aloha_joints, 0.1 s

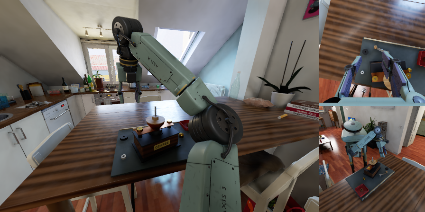R joints 17 124 -53 73 -75 112 32, 664 252 232, 29 23 -93, 62 -79 0, 54. Torso joints 600. Base. Head 13 19. Camera 247 21 352, 92 21 -32, 22 -97 0
[0.300, 2.163, -0.931, 1.271, -1.306, 1.956, 0.565, 0.45, 0.600, 0.000, 0.000, 0.000, 0.226, 0.331]

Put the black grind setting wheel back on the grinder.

[0.205, 2.150, -1.006, 1.291, -1.371, 1.921, 0.733, 0.45, 0.600, 0.000, 0.000, 0.000, 0.225, 0.331]
